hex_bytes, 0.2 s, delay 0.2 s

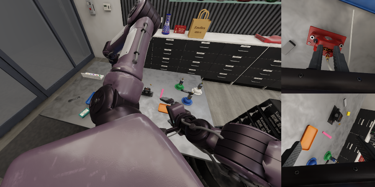R 123 388 232, -18 64 74, -36 -75 56, 110. L -167 520 570, 0 100 0, -100 0 2, 20. Base. Head 68 49. Camera 604, 0 75 66, 100 0 0

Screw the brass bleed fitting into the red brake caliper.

8048017FE80080080000082180C7427F780A771A1F800800800800800
